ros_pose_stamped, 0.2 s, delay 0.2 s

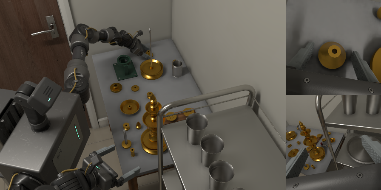R 392 -89 1209, 51 79 -35, 85 -53 5, 110. L 219 908 779, 66 30 -69, 41 -91 0, 76. Base. Camera 626 -594 2112, -20 64 -74, 97 24 -5
right_pose: {position: {x: 0.3921, y: -0.0893, z: 1.2089}, orientation: {x: -0.711, y: -0.410, z: -0.509, w: 0.259}}
right_gripper: {position: 0.1100}
left_pose: {position: {x: 0.2185, y: 0.9081, z: 0.7788}, orientation: {x: -0.900, y: -0.191, z: -0.383, w: 0.083}}
left_gripper: {position: 0.0762}
base: {forward: 0.0000, left: 0.0000, turn_left: 0.000}

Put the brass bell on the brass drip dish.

right_pose: {position: {x: 0.3923, y: -0.0890, z: 1.2089}, orientation: {x: -0.711, y: -0.410, z: -0.509, w: 0.259}}
left_pose: {position: {x: 0.2185, y: 0.9086, z: 0.7773}, orientation: {x: -0.900, y: -0.192, z: -0.382, w: 0.083}}
left_gripper: {position: 0.0362}
base: {forward: 0.0001, left: 0.0000, turn_left: 0.000}
